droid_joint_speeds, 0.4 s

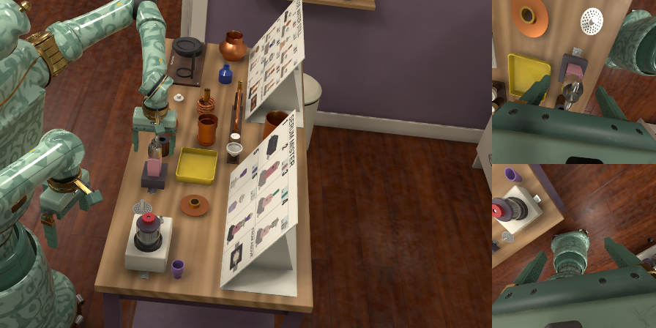R joints 127 38 -99 123 -102 103 -129, 401 -129 1000, 0 0 -100, 0 -100 0, 110. L joints -46 110 49 133 116 -88 -164, 382 302 880, 0 -1 -100, -93 -37 1, 86. Torso joints 239. Base. Camera 1005 -924 2066, -21 72 -66, 92 37 11

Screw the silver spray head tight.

[0.00, 0.00, 0.00, 0.00, 0.00, 0.00, 0.00, 0.00, 0.14, 0.02, -0.17, 0.02, -0.05, 0.09, 2.02, 0.21, 0.001, 0.000, 0.000, 0.000]
